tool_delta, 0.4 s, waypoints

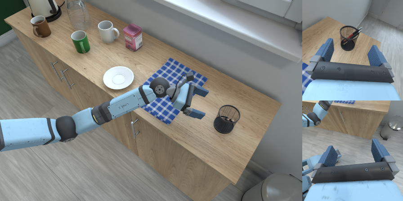R -120 525 -70, 24 56 79, 96 -2 -27, 94. L 181 689 458, 93 27 -25, -26 1 -96, 94. Camera 1557, -1 82 57, 100 2 0

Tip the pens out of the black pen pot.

L500498513500500500500
